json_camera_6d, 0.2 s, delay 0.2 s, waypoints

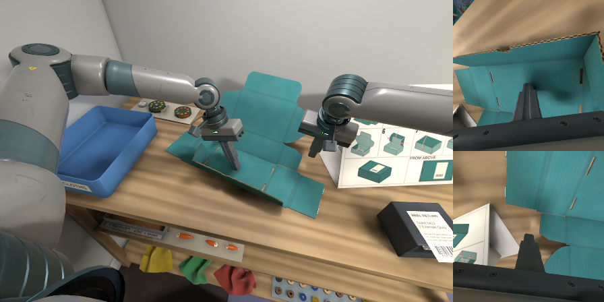R 275 5 652, 12 45 88, -88 -36 30, 0. L 31 48 679, 34 77 54, -82 -5 58, 0. Base. Head 24 44. Camera 526, 1 -71 -70
{"right": {"position": [0.275, 0.005, 0.652], "rotation": [-0.452, 0.818, -0.356, -0.884, -0.357, 0.302], "gripper": 0.000}, "left": {"position": [0.031, 0.048, 0.679], "rotation": [-0.471, 0.631, -0.616, -0.816, -0.045, 0.577], "gripper": 0.000}, "base": [0.000, 0.000, 0.000], "head": [0.411, 0.771]}

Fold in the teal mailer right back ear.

{"right": {"position": [0.279, 0.006, 0.671], "rotation": [-0.443, 0.834, -0.328, -0.884, -0.345, 0.315], "gripper": 0.000}, "left": {"position": [0.028, 0.058, 0.683], "rotation": [-0.472, 0.616, -0.630, -0.819, -0.043, 0.572], "gripper": 0.000}, "base": [0.000, 0.000, 0.000], "head": [0.414, 0.770]}
